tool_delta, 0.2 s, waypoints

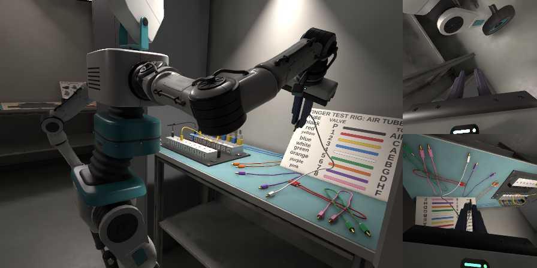R 304 103 719, 20 76 62, -73 -31 61, 12. L -468 694 1182, 51 85 13, -84 52 -16, 30. Base. Camera 1207, 1 21 98, 100 -5 0

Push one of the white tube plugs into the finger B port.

R469530466498491510488 L500500500 B500500500
